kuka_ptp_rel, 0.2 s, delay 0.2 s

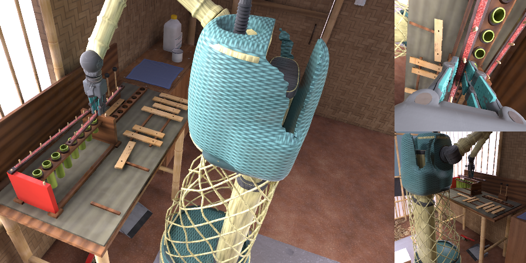R joints 124 8 44 115 114 44 -9, 594 60 262, -1 -2 -100, 100 1 -1, 20. Torso joints 829. Base. Camera -58 1007 1084, 16 -75 -64, -95 -28 10

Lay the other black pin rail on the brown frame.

PTP_REL {A1 -1.60, A2 -4.48, A3 2.31, A4 -4.60, A5 1.90, A6 1.54, A7 0.78}
GRIP(11.7)
